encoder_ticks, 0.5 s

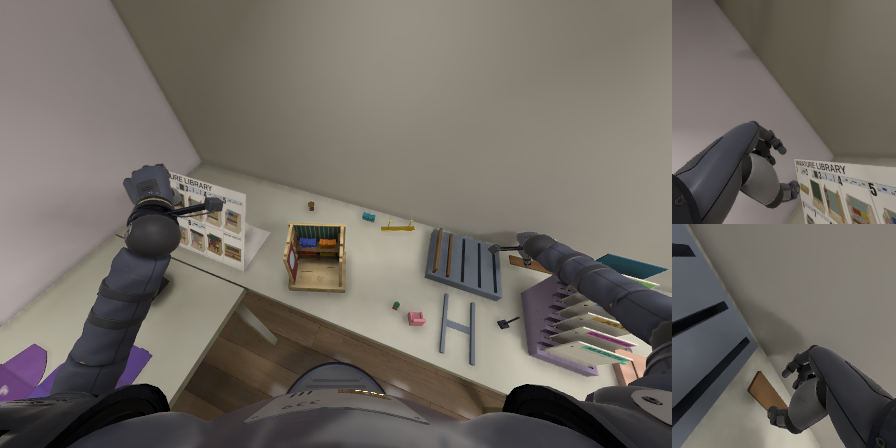R joints 32 61 -57 62 19 -39 44, 517 -652 46, -12 -48 -87, 96 -29 3, 30, tips 15 16 124, 15 77 125, 7 44 74, -10 40 66, -21 39 60. L joints 2 36 -1 132 -19 -70 49, 529 397 351, 61 35 -71, -61 -35 -71, 28, tips 14 -18 124, 15 -76 126, 6 -44 74, -10 -40 66, -21 -39 60. Torso joints 799. Base. Head 0 52. Camera 125 0 723, 62 0 -79, 0 -100 0
2412,2741,1395,2752,2262,1602,2545,30,15,16,124,15,77,125,7,44,74,-10,40,66,-21,39,60,2074,2463,2037,3548,1829,1250,2610,28,14,-18,124,15,-76,126,6,-44,74,-10,-40,66,-21,-39,60,799,0,0,2048,2049,2640

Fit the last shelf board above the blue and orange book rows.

2404,2684,1397,2659,2223,1657,2558,30,15,15,124,15,78,125,7,44,74,-10,40,66,-21,39,60,2075,2462,2035,3548,1828,1249,2609,27,14,-18,124,15,-76,126,6,-44,73,-10,-40,66,-21,-39,60,799,0,0,2048,2049,2640
